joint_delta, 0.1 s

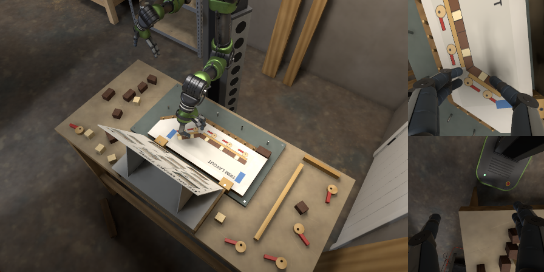R joints -33 -31 140 -43 -110 -96, 258 -191 78, 0 0 -100, -41 91 0, 126, tips 0 -75 146, 12 74 147, -12 74 147. L joints 35 -14 132 11 -89 146, 332 403 93, -17 13 -98, 99 3 -17, 48, tips 0 33 145, 12 -32 146, -12 -32 147. Torso joints 667. Base. Camera 659 974 1094, -29 -44 -85, -83 56 -1

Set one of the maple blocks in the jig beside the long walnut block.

R501500500500501500500t500500500i500500500m500500500 L297560448411482607499t500500500i500500500m500500500 B500500500
